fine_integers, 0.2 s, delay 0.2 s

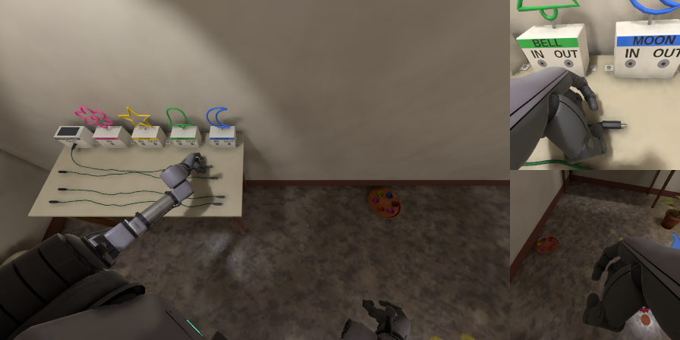R 333 -323 138, 31 33 -89, 40 -90 -19, 10, tips 16 29 108, 22 64 110, 5 43 74, -11 40 66, -27 38 60. L 406 480 19, 39 -29 -87, -51 -86 5, 10, tips 15 -29 109, 22 -64 109, 5 -44 74, -11 -40 67, -27 -38 60. Base. Head 36 64. Camera 210 36 832, 35 26 -90, 59 -81 0
33283,-32311,13848,-27695,-5219,-5485,955,1571,2903,10827,2241,6378,10954,500,4339,7432,-1130,3998,6573,-2708,3781,5970,40637,48032,1895,27783,-7418,6985,958,1505,-2901,10869,2240,-6361,10919,500,-4357,7438,-1131,-4026,6655,-2705,-3768,5977,0,0,0,6255,11180

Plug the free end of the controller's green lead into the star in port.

33268,-32300,13844,-27686,-5220,-5482,973,1536,2823,10867,2250,6372,10957,500,4315,7454,-1175,4060,6501,-2732,3749,5894,40850,47669,-191,27792,-7413,6987,995,1496,-2896,10869,2232,-6374,10926,500,-4338,7490,-1129,-4094,6618,-2702,-3748,6017,-1,2,0,6236,11179
